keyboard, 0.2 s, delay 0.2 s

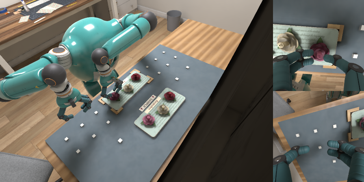R -293 588 380, -1 100 0, 78 1 62, 40, tips 0 -29 130, 12 28 130, -12 28 130. L -169 664 542, 7 100 -5, -63 0 -78, 22, tips 0 20 130, 12 -19 131, -12 -18 131. Base. Camera 715, -6 77 64, 100 7 0

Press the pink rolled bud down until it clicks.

L> r6 x1
